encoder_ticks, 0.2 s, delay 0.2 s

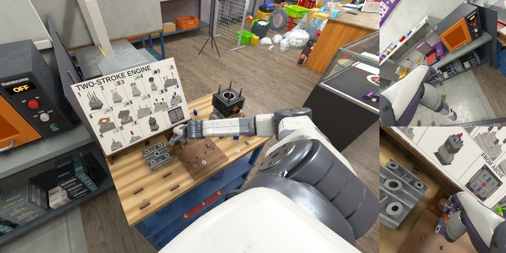R joints 22 62 -52 97 21 -43 63, 521 -389 3, 4 -1 -100, 98 -18 4, 6, tips 18 31 107, 18 61 108, 6 44 66, -9 40 58, -21 39 53. L joints -7 88 55 110 93 -100 19, 394 467 515, 0 0 -100, -100 0 0, 96, tips 15 12 123, 21 -106 124, 4 -106 125, -13 -107 122, -28 -104 102. Torso joints 775. Base. Head -44 47. Camera 107 -55 686, 49 -48 -73, -70 -72 0
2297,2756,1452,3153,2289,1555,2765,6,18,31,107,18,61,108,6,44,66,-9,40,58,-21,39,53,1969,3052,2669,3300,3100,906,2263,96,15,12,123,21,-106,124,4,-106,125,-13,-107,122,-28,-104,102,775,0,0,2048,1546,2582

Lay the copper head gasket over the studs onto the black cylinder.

2255,2773,1473,3191,2221,1561,2826,0,17,37,104,19,54,105,6,45,63,-10,41,57,-21,40,52,1969,3052,2670,3300,3100,905,2262,96,15,12,123,21,-106,124,4,-106,125,-13,-107,122,-28,-104,102,775,0,0,2048,1547,2582
